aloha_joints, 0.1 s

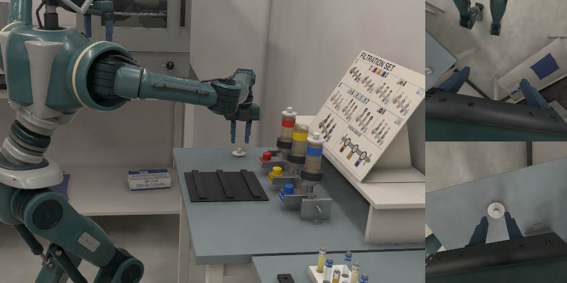R joints 78 40 -81 74 -99 89 -19, 555 -266 820, 0 0 -100, 79 -61 0, 36. L joints 145 49 -104 116 -46 100 -113, 308 185 1120, 0 0 -100, 0 100 0, 110. Torso joints 312. Base. Camera -724 -1324 1391, 69 64 -33, 69 -72 5
[2.524, 0.850, -1.813, 2.030, -0.803, 1.742, -1.971, 1.00, 1.363, 0.704, -1.417, 1.298, -1.729, 1.548, -0.331, 0.33, 0.312, 0.000, 0.000, 0.000]

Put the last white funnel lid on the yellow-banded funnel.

[2.524, 0.849, -1.813, 2.030, -0.803, 1.742, -1.971, 1.00, 1.356, 0.703, -1.419, 1.296, -1.732, 1.540, -0.336, 0.33, 0.312, 0.000, 0.000, 0.000]
